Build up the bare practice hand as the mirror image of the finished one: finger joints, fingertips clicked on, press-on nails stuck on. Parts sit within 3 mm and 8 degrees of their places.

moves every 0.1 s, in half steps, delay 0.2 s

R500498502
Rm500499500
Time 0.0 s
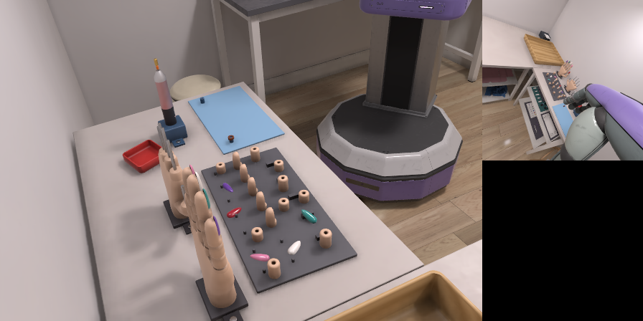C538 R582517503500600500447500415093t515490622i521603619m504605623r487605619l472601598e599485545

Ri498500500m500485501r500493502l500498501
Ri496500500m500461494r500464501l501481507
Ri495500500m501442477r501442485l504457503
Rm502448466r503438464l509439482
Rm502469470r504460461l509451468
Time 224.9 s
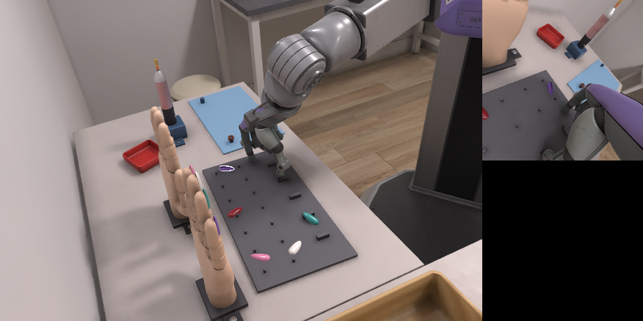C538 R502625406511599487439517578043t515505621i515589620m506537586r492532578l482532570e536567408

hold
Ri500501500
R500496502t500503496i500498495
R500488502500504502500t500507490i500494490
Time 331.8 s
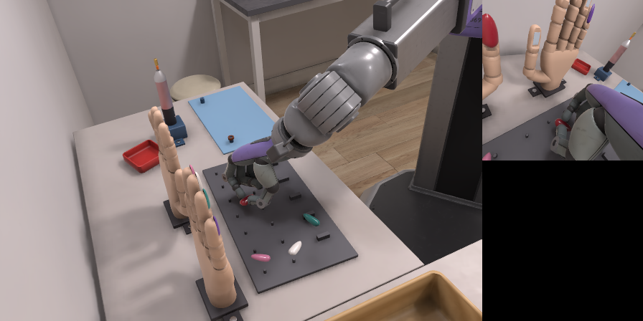C538 R493625380482596479422499563000t518536604i519558604m507534579r492529571l483531563e543573393

R494486497514464516500
R492486497516466515500
R492486497516466515500
R492486497516466517500
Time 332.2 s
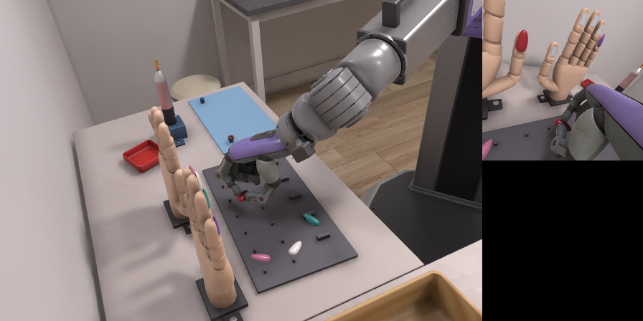C538 R491622379476596484410485540000t518536604i519558604m507534579r492529571l483531563e547574397

R492486497518468517500
R493484495520468517500
R491486495520468517500
R493486495520468517500
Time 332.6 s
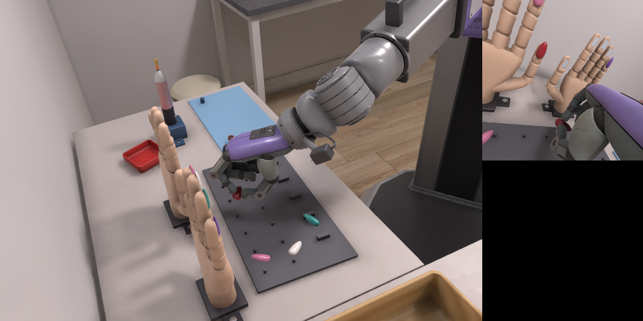C538 R489619379469595490406471515000t518536604i519558604m507534579r492529571l483531563e549575400

R493488495520468517500
R493488495520468517500
R492488497520470517500
R492486497522470517500
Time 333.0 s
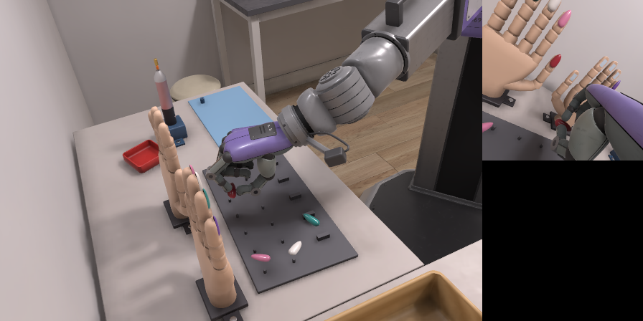C538 R487616377460591495409459489000t518536604i519558604m507534579r492529571l483531563e550576403

R490488497522470517500
R490488497524472518500
R493488495524472518500
R493488495522472517500
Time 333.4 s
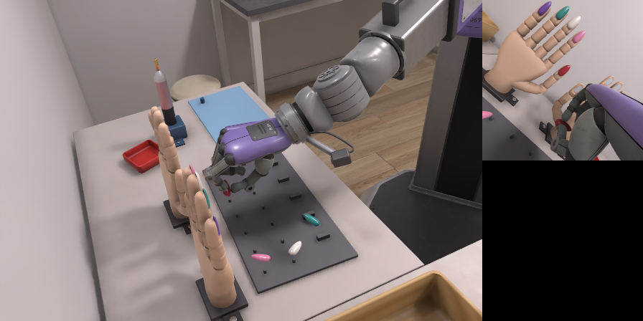C538 R485614377449586499420453463000t518536604i519558604m507534579r492529571l483531563e550577406

R492488497521472519500
R492488497523472520500
R492488497523472520500
R492488497523472520500
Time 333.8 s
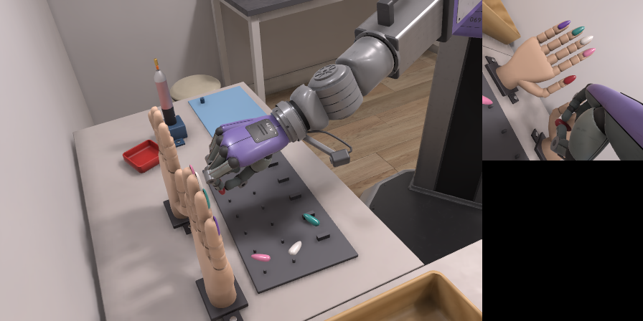C538 R483611375438578502436451441000t518536604i519558604m507534579r492529571l483531563e549578409

R492488497523474520500
R492488497523474520500
R492488497523474520500
R492486497523474520500
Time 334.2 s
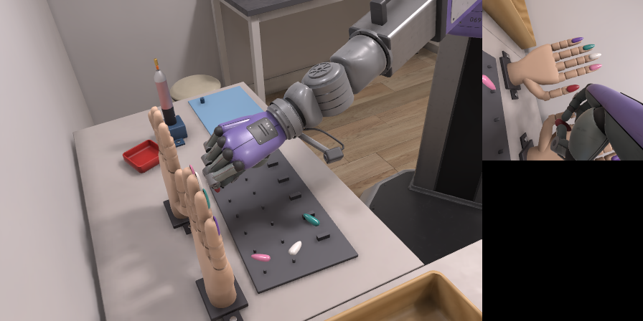C538 R481609374427569502456455422000t518536604i519558604m507534579r492529571l483531563e547579412

R492486497525474520500
R494486499523474522500
R494486499523474520500
R494486499523474522500
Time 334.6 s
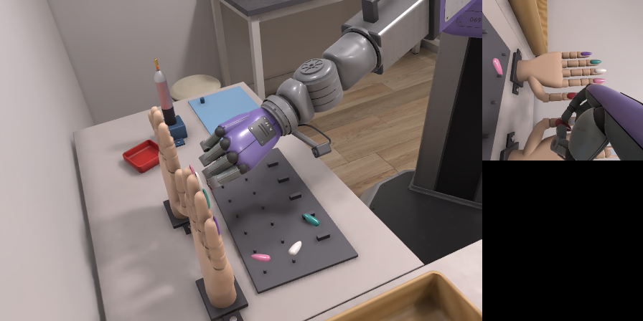C538 R479606373418557499477465409000t518536604i519558604m507534579r492529571l483531563e545578415

R494486499523474522500
R496484501523474522500
R496484499523474522500
R496486499523476522500
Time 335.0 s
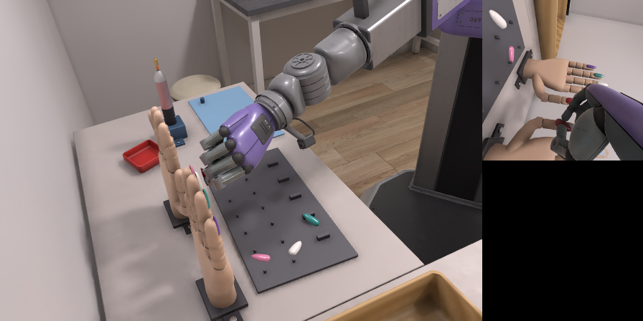C538 R478603373411545491499479402000t518536604i519558604m507534579r492529571l483531563e541578418

R494488499523476524500
R492488499523476524500
R492492499521476519500
R490496499518480517500
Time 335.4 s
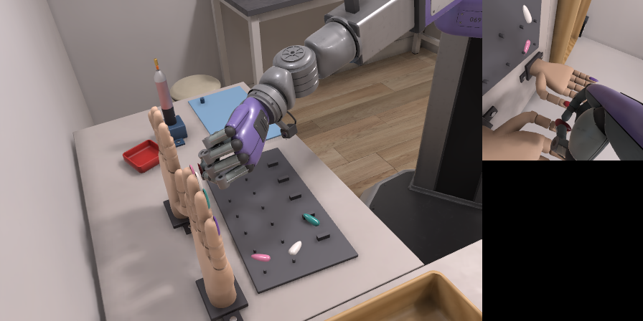C538 R477600372407532482518497402000t518536604i519558604m507534579r492529571l483531563e538576421

R484498496512486512500
R483498493507492505500
R488498496
hold
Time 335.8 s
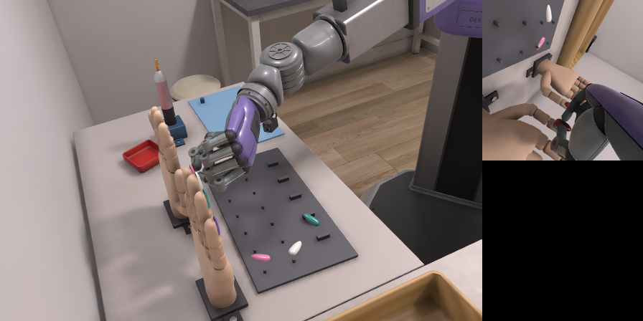C538 R474599371407525473530511405000t518536604i519558604m507534579r492529571l483531563e533575423

hold
R500498500500500502500
hold
hold
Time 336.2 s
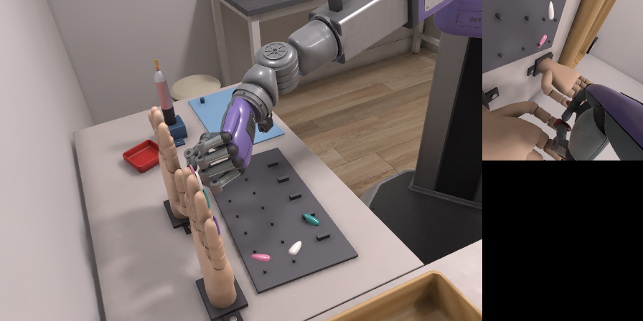C538 R473599370407525473531511406000t518536604i519558604m507534579r492529571l483531563e531575422

hold
R498498500498500500500
R494498497
R492498497498500500500
R492498497
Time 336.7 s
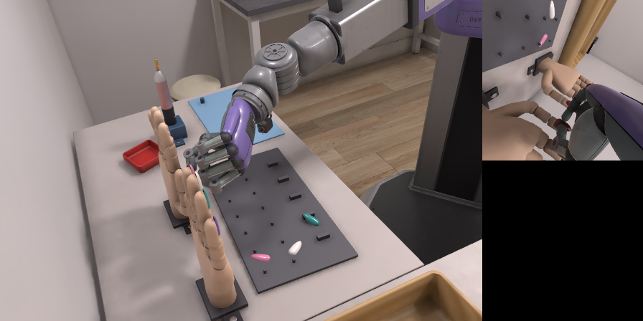C538 R473599370407524473531511406000t518536604i519558604m507534579r492529571l483531563e531575422

R494498499
R496498499
R496498499
hold
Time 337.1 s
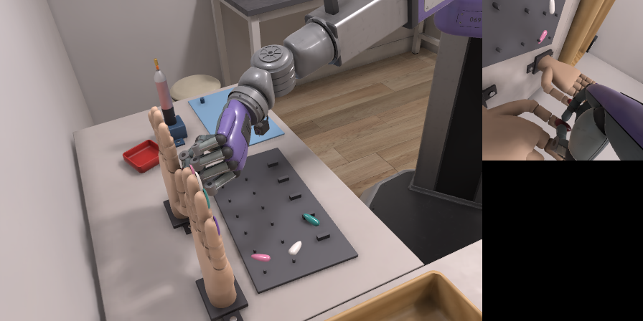C538 R471599369407524472531511405000t518536604i519558604m507534579r492529571l483531563e529575421

hold
hold
hold
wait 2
R498498502
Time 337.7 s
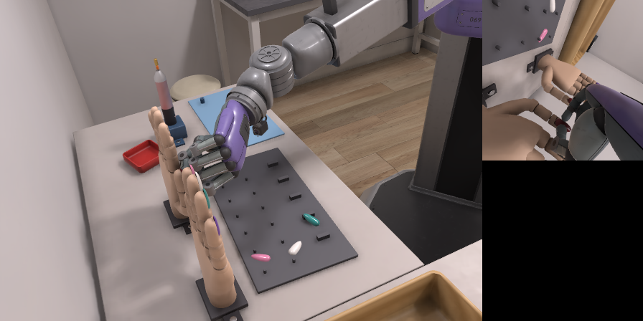C538 R471599369407524472531511405000t518536604i519558603m507534579r492529571l483531563e529575421

hold
hold
hold
R502498502
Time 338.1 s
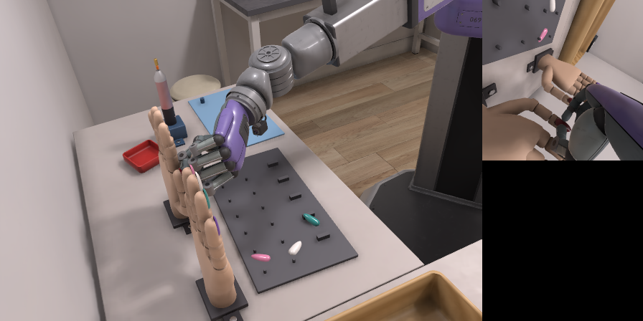C538 R470599369407524472531511405000t518536604i519558603m507534579r492529571l483531563e529575421

hold
R504500503
R504500503t499501500i501497499r500501499
R504498503t500502499
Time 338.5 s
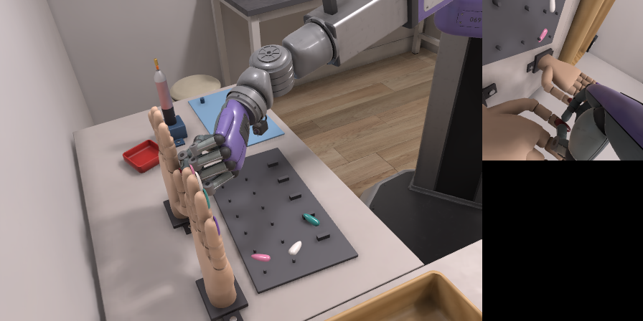C538 R471599369407524472531511405000t518537604i519557603m507534579r492529571l483531563e529575421

R504498503i500499500
R504498503t500501501m499503508r499501507l499502508
Rt500503501i500498500
Rt500504501
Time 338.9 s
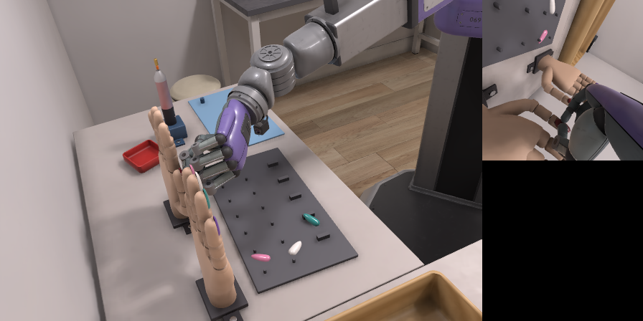C538 R471599369407524472531511405000t518538603i520555602m507534579r492530571l483531563e530575422

Rt500500501i500503501l500501502
Rt500495501i499507502m500500501
R502498500t500491500i499509502
R504498501i499506501
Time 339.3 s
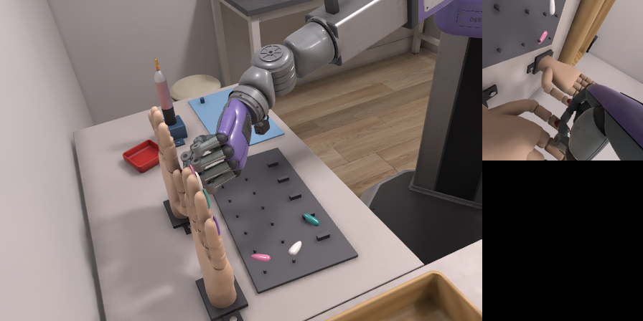C538 R471599370407524472531511405000t518541604i520554603m506537586r491531579l481532570e530575422

R506498503t500498500i499500500
R509496505t500499500i499501500
R515490506t500496500i499505501
R521482507
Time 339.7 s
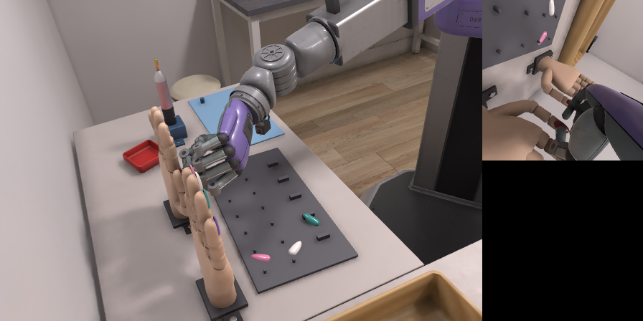C538 R472599370407524472531511405002t518533604i519562604m506536587r491531579l481533570e530575422

R525474508
R521478507
hold
hold
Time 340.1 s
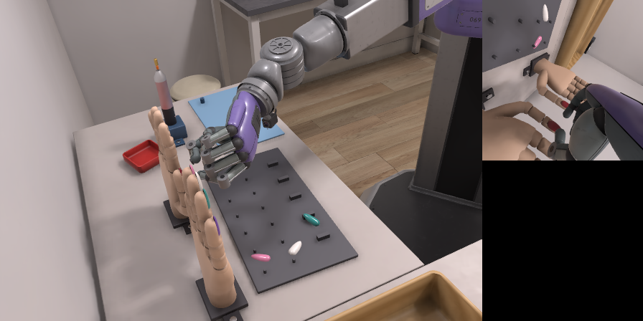C538 R476596371407524472531511405007t518529604i518566605m506536587r491531579l481533570e534573423

hold
R506498503496504499500t500498500i500502500
R514496504494508499500t499494501i499506500
R520498501488514496500t499491502i499509500
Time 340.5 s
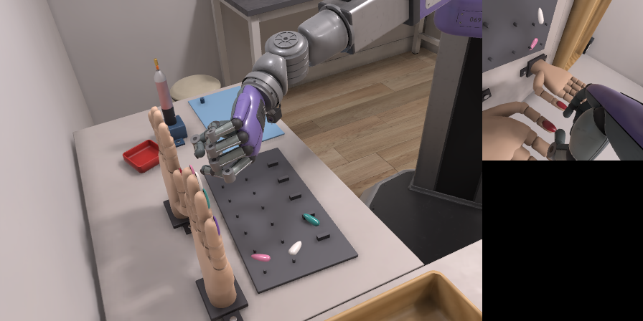C538 R477595371407524472531511405008t518529604i518567605m506536587r491531579l481533570e535572424

R525504498483522491500t499490502i499510500
R527510494481528489500t498489504i498511505
R527512492482530485500t498489508i498511510
R528516490485532482500t499489512i499511514
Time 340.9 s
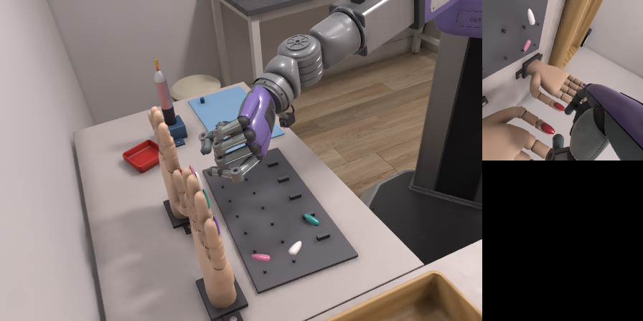C538 R480595372405525480522502402020t517521606i517575605m506536587r491531579l481533570e541573422

R528516490487532478500t500492511i500505511
R526516490487532476500i500504506
R524516489490528472500t500498503
R522518489495526469500
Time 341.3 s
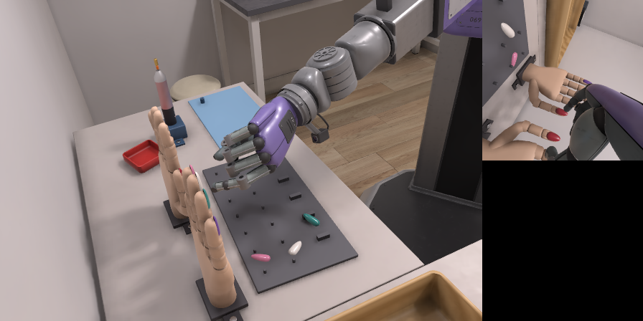C538 R486599370407536497499490401040t515507618i515589620m506536587r491531579l481533570e551575415

R522516491495524467500
R520514491495524467500
R520514491495522465500
R518514491497518463500
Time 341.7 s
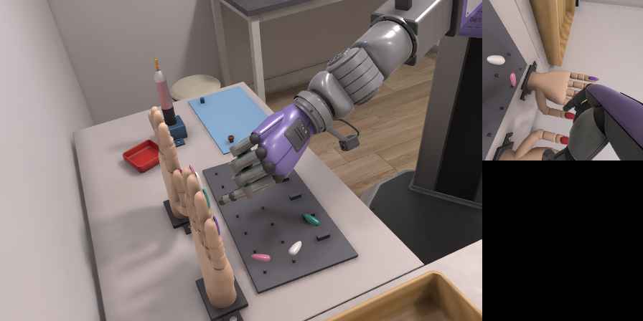C538 R491603369417554512478487403043t515505621i515590622m506536587r491531579l481533570e555572407

R515514492498514461500
R515514494498512461500
R513514494496510459500
R513514494496508459500
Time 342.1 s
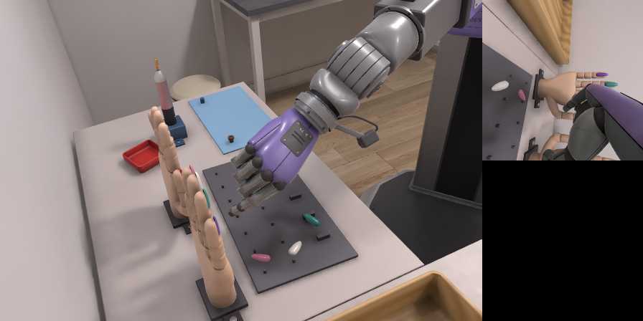C538 R495607367436574521462493408043t515505621i515590622m506536587r491531579l481533570e553566401

R511514494496506459500
R511512496496504459500
R509514495496502459500
R509516497496500459500
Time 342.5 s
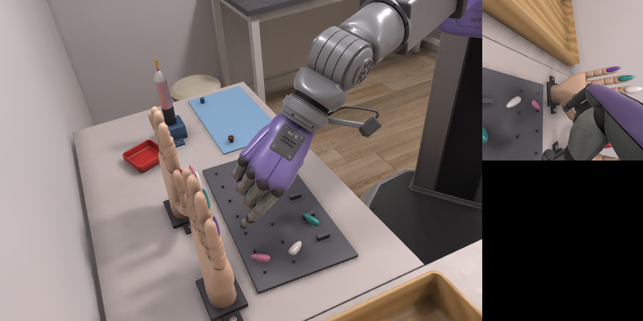C538 R499611365460589522456503410043t515505621i515590622m506536587r491531579l481533570e546562398

R507516497494498459500
R507514497493496463500
R504512499495496467500
R502510500496498475500
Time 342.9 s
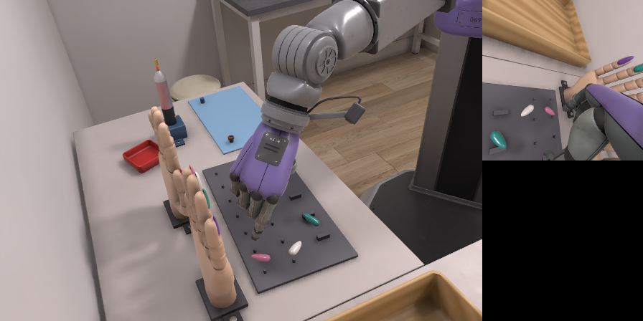C538 R502615364487597520458513410043t515505621i515590622m506536587r491531579l481533570e535560397

R500506502496500483500
R500502502497500491500
R500500502
hold
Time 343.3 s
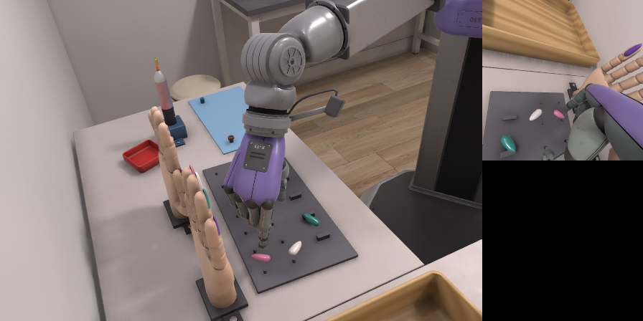C538 R503618364505598517463517409043t515505621i515590622m506536587r491531579l481533570e527561398

hold
hold
R500508500
R500520500
R500526500
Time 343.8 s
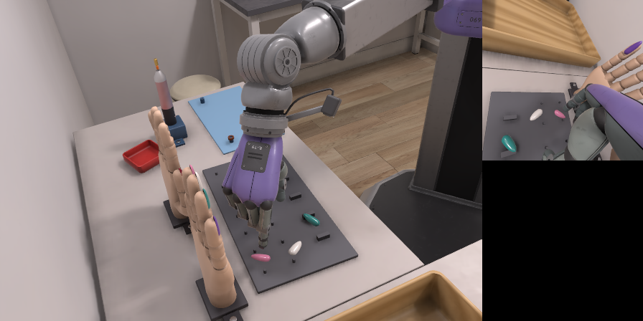C538 R503618364506598516463517409043t515505621i515590622m506536587r491531579l481533570e526561398

R502524500
R502518500
R500512500
R500508502
